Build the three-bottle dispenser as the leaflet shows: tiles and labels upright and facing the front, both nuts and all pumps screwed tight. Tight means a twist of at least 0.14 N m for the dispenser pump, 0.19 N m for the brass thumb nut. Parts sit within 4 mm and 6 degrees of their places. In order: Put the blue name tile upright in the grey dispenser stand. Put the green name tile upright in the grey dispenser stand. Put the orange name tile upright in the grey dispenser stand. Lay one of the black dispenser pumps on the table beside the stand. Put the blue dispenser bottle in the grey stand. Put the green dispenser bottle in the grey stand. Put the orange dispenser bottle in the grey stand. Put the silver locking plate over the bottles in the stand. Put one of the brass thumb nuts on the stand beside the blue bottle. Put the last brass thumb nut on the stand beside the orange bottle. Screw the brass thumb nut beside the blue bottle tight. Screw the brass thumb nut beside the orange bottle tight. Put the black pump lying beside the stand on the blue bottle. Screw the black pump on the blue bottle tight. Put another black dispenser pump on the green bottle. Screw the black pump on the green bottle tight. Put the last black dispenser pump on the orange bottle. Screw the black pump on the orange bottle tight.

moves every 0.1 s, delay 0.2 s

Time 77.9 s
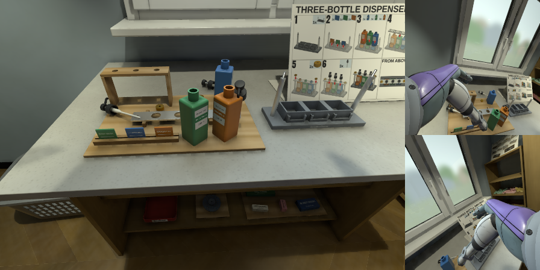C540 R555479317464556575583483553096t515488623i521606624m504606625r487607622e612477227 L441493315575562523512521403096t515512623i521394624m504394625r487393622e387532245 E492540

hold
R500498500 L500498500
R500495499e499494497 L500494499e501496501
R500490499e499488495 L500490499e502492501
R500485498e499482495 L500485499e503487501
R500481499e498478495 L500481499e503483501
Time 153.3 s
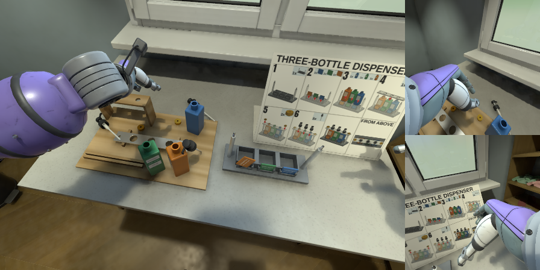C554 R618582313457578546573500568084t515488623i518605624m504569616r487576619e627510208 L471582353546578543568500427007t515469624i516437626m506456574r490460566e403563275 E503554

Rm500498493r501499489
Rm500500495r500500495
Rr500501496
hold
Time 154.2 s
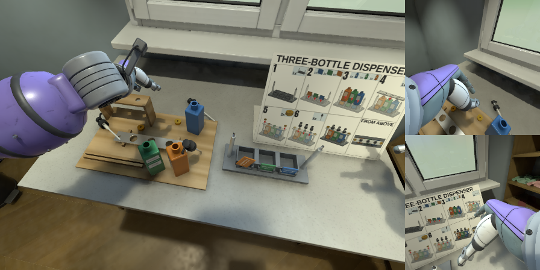C554 R618582313457578546573500568072t515488623i515605624m506544574r490540566e627510208 L471582353546578543568500427007t515469624i516437626m506456574r490460566e403563275 E503554

R463503514501500523500
R449502517501500532500
R438499519500501540500
R431494520498502548500
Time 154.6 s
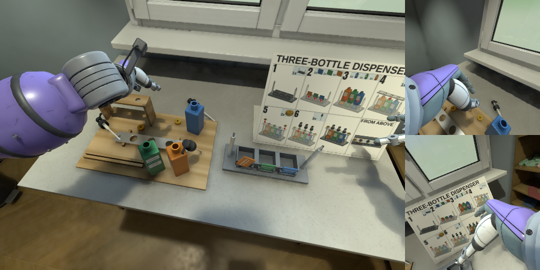C554 R605582317439564547571518568072t515488623i515605624m506544574r490540566e628512211 L471582353546578543568500427007t515469624i516437626m506456574r490460566e403563275 E503554

R425487520495503556500
R426480519492505562500
R431473519488506568500
R442470518485507572500
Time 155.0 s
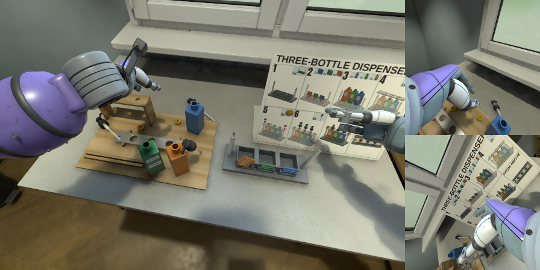C554 R574576325413508548541566563072t515488623i515605624m506544574r490540566e631522223 L471582353546578543568500427007t515469624i516437626m506456574r490460566e403563275 E503554

R454470519481507575500e491548530
R469476520477508576500e487552524
R480485520474508578500
R490497519473509577500
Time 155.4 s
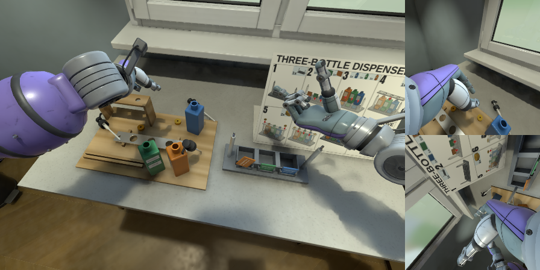C554 R552561334450442564460581542072t515488623i515605624m506544574r490540566e629541236 L471582353546578543568500427007t515469624i516437626m506456574r490460566e403563275 E503554

R496510517472510575500
R499523514471510571500
R498534509471510568500
R495540503473511561500
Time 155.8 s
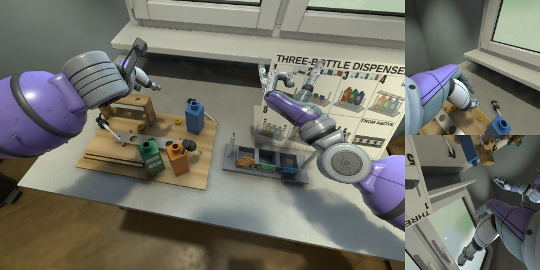C554 R551562343524461589406512531072t515488623i515605624m506544574r490540566e620563244 L471582352546578543568500427007t515469624i516437626m506456574r490460566e403563275 E503554

R491542498475511554500
R487540494477510547500
R486536492479509540500
R486529491483508532500e479518497
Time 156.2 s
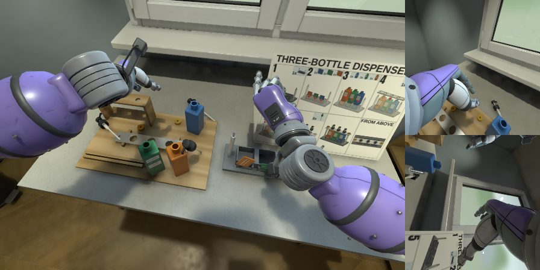C554 R550582344543530585430452553072t515488623i515605624m506544574r490540566e607580244 L471582352546578543568500427007t515469624i516437626m506456574r490460566e403563275 E503554

R488522492487507524500e484512498
R492514494491505515500
R496507497
R498503499499500502500
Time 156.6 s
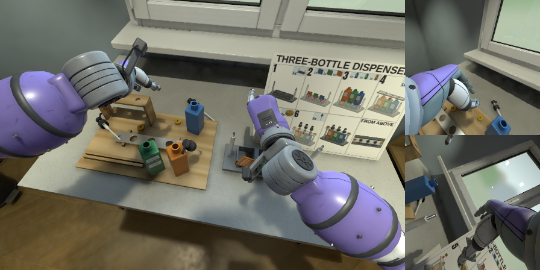C554 R544595340531565569461442572072t515488623i515605624m506544574r490540566e598589243 L471582353546578543568500427007t515469624i516437626m506456574r490460566e403563275 E503554

R500500500
hold
hold
hold
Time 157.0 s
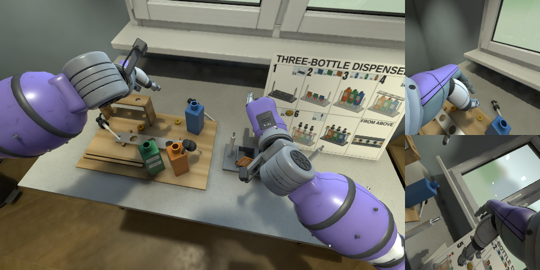C554 R543596339529568568463442573072t515488623i515605624m506544574r490540566e597590242 L471582353546578543568500427007t515469624i516437626m506456574r490460566e403563275 E503554

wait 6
R498503497498503500500t500503501i500492502
R496506493495505500500t500508502i500486502
R492510486491509500500t500511501i500484501
R490515481488513500500t500512500i500488500
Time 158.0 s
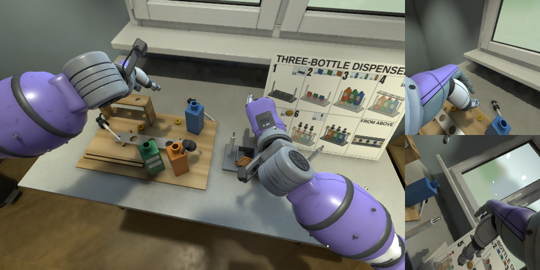C554 R543597338531569566465444575068t515489623i515601625m506544574r490540566e596590242 L471582353546578543568500427007t515469624i516437626m506456574r490460566e403563275 E503554

R487520476484518499500t500510500i500489500
R486523474482520499500t500511500i500488500
R486521475482519499500t500512500i500488500
R488519477484517499500t500511500i500488500e460510506
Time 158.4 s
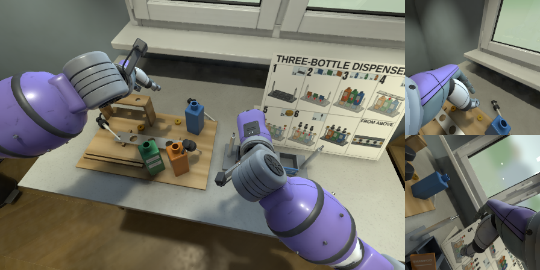C554 R539604329542579544482460590045t515504625i515583626m506544574r490540566e583597243 L471582353546578543568500427007t515469624i516437626m506456574r490460566e403563275 E503554

R492513484489512500500t500510500i500488500
R495508491493508500500t500509500i500494500
R498504496t500510500i500495500
Rt500511500
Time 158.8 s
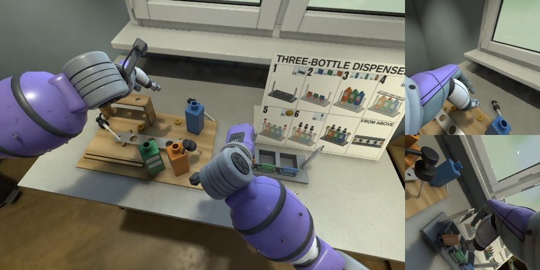C554 R535611320549585518502478598023t515517625i515568626m506544574r490540566e567602244 L471582353546578543568500427007t515469624i516437626m506456574r490460566e403563275 E503554

Rt500506499i501489498m500500499r500500499
R500500500t500501500i500499500m500500501r499500500
R500501500t500503499i500498499m500500501r499500500
R500503500t500502500i499504500r500500501
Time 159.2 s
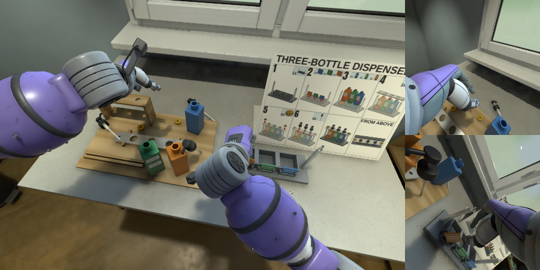C554 R535612319550585515504480598009t515528624i516561625m506544574r490540566e565602244 L471582353546578543568500427007t515469624i516437626m506456574r490460566e403563275 E503554

R499506500
R499511500m500500499
R499516500
R500518500
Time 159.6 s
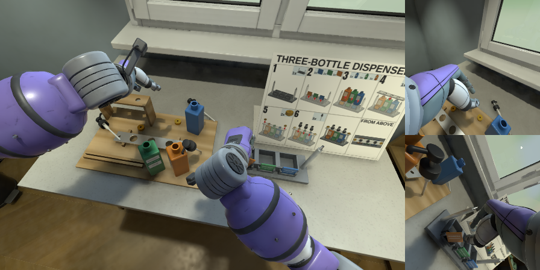C554 R534614319550585515504480598009t515529624i515563625m506544575r490540566e565602244 L471582353546578543568500427007t515469624i516437626m506456574r490460566e403563275 E503554

R500519500
R500517500
R500513499
R500508500
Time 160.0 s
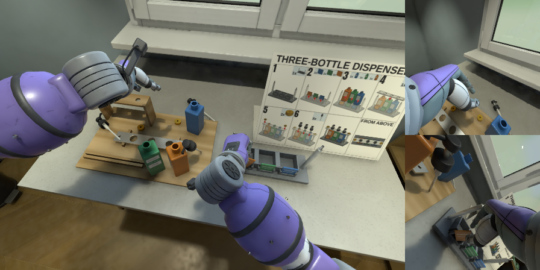C554 R534621319550585515504480598009t515529624i515564625m506544574r490540566e566603241 L471582353546578543568500427007t515469624i516437626m506456574r490460566e403563275 E503554

R500505500
hold
R500501500
hold
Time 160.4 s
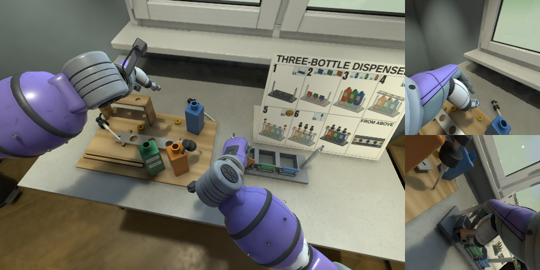C554 R534625319550585515504480598009t515529624i515564625m506544574r490540566e566603240 L471582353546578543568500427007t515469624i516437626m506456574r490460566e403563275 E503554

hold
Rt499505500i500497500
hold
Rt500504500
Rt500504500i500497500
Rt500504500
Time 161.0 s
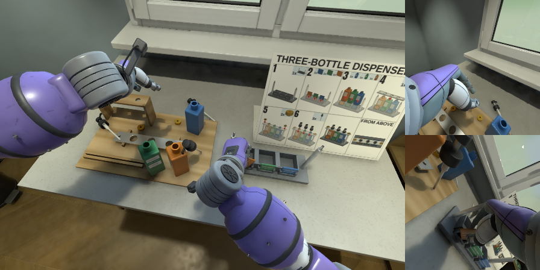C554 R534625319550585515504480598005t515533624i515562625m506544574r490540566e566603240 L471582353546578543568500427007t515469624i516437626m506456574r490460566e403563275 E503554

Rt500504500i500497500
Rt500504500i500497500
Rt500504500i500497500
Rt500504500i500496500
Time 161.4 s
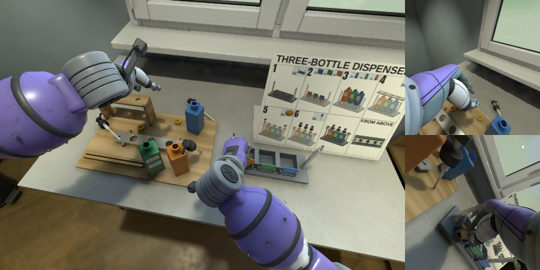C554 R534625319550585515504480598000t515537624i516559625m506544574r490540566e566603240 L471582353546578543568500427007t515469624i516437626m506456574r490460566e403563275 E503554

Rt500501500i500497500
Rt501504498i501496498r500500499
Rt501510496i502491496m500500497r500500497
Rt501514494i502488495
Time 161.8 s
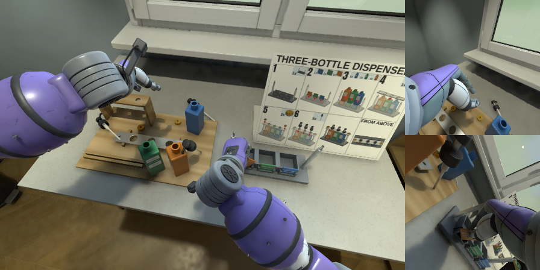C554 R534625319550585515504480598000t515540625i516557626m506544574r490540566e566603240 L471582353546578543568500427007t515469624i516437626m506456574r490460566e403563275 E503554

Rt501513495m500500497r500500497
Rm500500497r500500497
R500498500m500500497r500500497
R500495499499500501500m500500497r500500497
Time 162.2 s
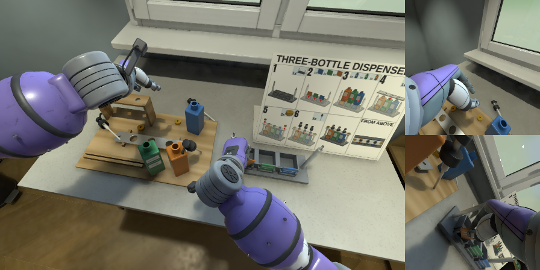C554 R534625319550585515504480598000t515542623i516556625m506544571r490540563e566603240 L471582353546578543568500427007t515469624i516437626m506456574r490460566e403563275 E503554

R500491499500500502500
R501488499500501504500m500500497r500501497
R502488499500501507500e505499501
R503489499500501511500
